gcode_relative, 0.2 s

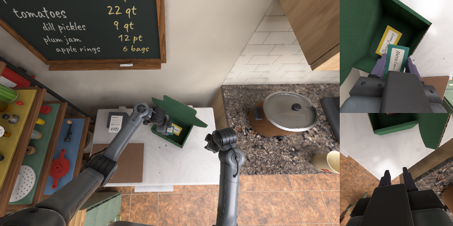R 361 -186 1055, 1 5 -100, 93 -37 0, 36. L 438 52 980, -2 -21 -98, -100 7 1, 54. Base. Camera 215 7 1829, 36 4 -93, 12 -99 0

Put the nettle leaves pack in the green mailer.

T2 G91 G1 X15.8 Y-18.6 Z0.7 A-0.4 B0.0 C-9.2 S45.8
